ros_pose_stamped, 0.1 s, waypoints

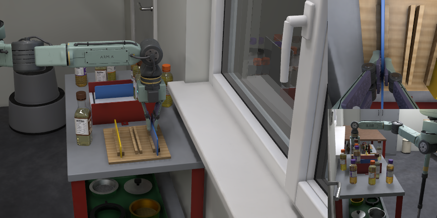R 640 -480 60, 0 0 -100, -97 25 0, 3. Base. Camera 61 -1822 816, 38 82 -43, 91 -42 0
pose: {position: {x: 0.6403, y: -0.4804, z: 0.0597}, orientation: {x: 0.613, y: -0.790, z: 0.000, w: 0.000}}
gripper: {position: 0.0031}
base: {forward: 0.0000, left: 0.0000, turn_left: 0.000}

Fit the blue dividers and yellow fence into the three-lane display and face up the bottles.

pose: {position: {x: 0.6375, y: -0.4780, z: 0.0750}, orientation: {x: 0.616, y: -0.788, z: 0.001, w: 0.001}}
gripper: {position: 0.0005}
base: {forward: 0.0003, left: -0.0002, turn_left: 0.000}
